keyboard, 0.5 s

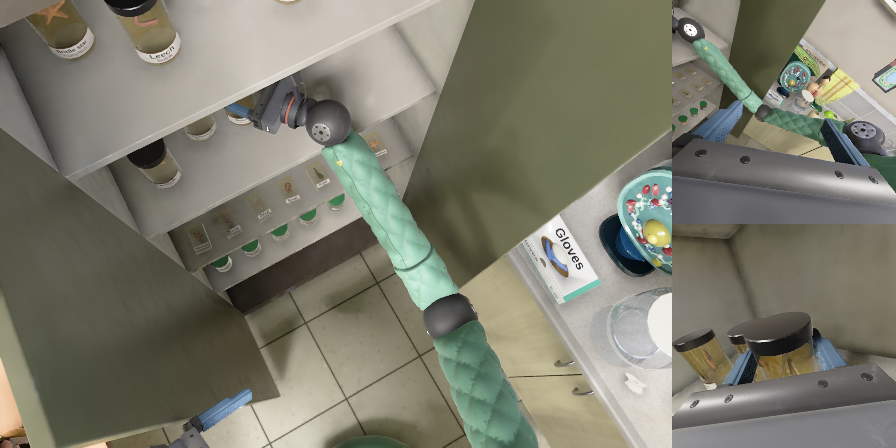R -204 1005 559, -92 0 39, 39 1 92, 68. L -83 777 -60, 76 38 54, 65 -32 -69, 110. Camera 1126, 0 96 27, 100 0 0

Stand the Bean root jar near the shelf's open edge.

R> d103 w12 e12 x13 L> d2
